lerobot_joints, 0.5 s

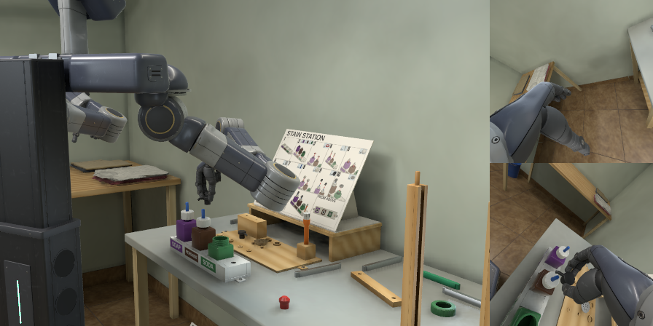R joints 64 59 -83 116 71 -72 -11, 409 -129 199, 0 0 -100, 54 84 0, 20, tips 15 28 124, 24 63 125, 6 63 125, -10 42 56, -22 42 51. L joints 3 80 61 78 -37 -102 -63, 543 458 328, 0 0 -100, -100 0 0, 96, tips 15 12 123, 21 -106 124, 4 -106 125, -13 -107 122, -28 -104 102. Torso joints 641. Base. Camera -936 -930 564, 88 44 -17, 45 -89 0
{"right_j1.pos": 63.7, "right_j2.pos": 58.7, "right_j3.pos": -83.3, "right_j4.pos": 116.1, "right_j5.pos": 70.5, "right_j6.pos": -72.2, "right_j7.pos": -11.4, "right_grip.pos": 21, "right_thumb_x.pos": 14.8, "right_thumb_y.pos": 28.1, "right_thumb_z.pos": 124.0, "right_index_x.pos": 23.7, "right_index_y.pos": 63.1, "right_index_z.pos": 125.1, "right_middle_x.pos": 6.3, "right_middle_y.pos": 63.5, "right_middle_z.pos": 125.0, "right_ring_x.pos": -10.0, "right_ring_y.pos": 41.8, "right_ring_z.pos": 56.2, "right_little_x.pos": -21.9, "right_little_y.pos": 42.1, "right_little_z.pos": 51.0, "left_j1.pos": 3.2, "left_j2.pos": 80.4, "left_j3.pos": 61.0, "left_j4.pos": 78.1, "left_j5.pos": -36.7, "left_j6.pos": -101.8, "left_j7.pos": -62.7, "left_grip.pos": 100, "left_thumb_x.pos": 15.1, "left_thumb_y.pos": 12.0, "left_thumb_z.pos": 123.1, "left_index_x.pos": 21.1, "left_index_y.pos": -105.7, "left_index_z.pos": 124.2, "left_middle_x.pos": 4.0, "left_middle_y.pos": -106.2, "left_middle_z.pos": 125.3, "left_ring_x.pos": -12.5, "left_ring_y.pos": -106.9, "left_ring_z.pos": 121.5, "left_little_x.pos": -28.1, "left_little_y.pos": -104.4, "left_little_z.pos": 102.2, "t1.pos": 640.7, "forward.pos": 0.0, "left.pos": 0.0, "turn_left.pos": 0.0}

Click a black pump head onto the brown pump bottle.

{"right_j1.pos": 63.0, "right_j2.pos": 58.1, "right_j3.pos": -84.0, "right_j4.pos": 116.5, "right_j5.pos": 71.1, "right_j6.pos": -72.1, "right_j7.pos": -12.8, "right_grip.pos": 5, "right_thumb_x.pos": 15.3, "right_thumb_y.pos": 40.1, "right_thumb_z.pos": 120.9, "right_index_x.pos": 22.8, "right_index_y.pos": 57.4, "right_index_z.pos": 123.3, "right_middle_x.pos": 6.1, "right_middle_y.pos": 57.4, "right_middle_z.pos": 122.4, "right_ring_x.pos": -10.4, "right_ring_y.pos": 41.4, "right_ring_z.pos": 56.8, "right_little_x.pos": -21.3, "right_little_y.pos": 41.4, "right_little_z.pos": 51.5, "left_j1.pos": 3.2, "left_j2.pos": 80.4, "left_j3.pos": 61.0, "left_j4.pos": 78.1, "left_j5.pos": -36.7, "left_j6.pos": -101.8, "left_j7.pos": -62.7, "left_grip.pos": 100, "left_thumb_x.pos": 15.1, "left_thumb_y.pos": 12.0, "left_thumb_z.pos": 123.1, "left_index_x.pos": 21.1, "left_index_y.pos": -105.7, "left_index_z.pos": 124.2, "left_middle_x.pos": 4.0, "left_middle_y.pos": -106.2, "left_middle_z.pos": 125.3, "left_ring_x.pos": -12.5, "left_ring_y.pos": -106.9, "left_ring_z.pos": 121.5, "left_little_x.pos": -28.1, "left_little_y.pos": -104.4, "left_little_z.pos": 102.2, "t1.pos": 640.7, "forward.pos": 0.1, "left.pos": -0.2, "turn_left.pos": 0.0}
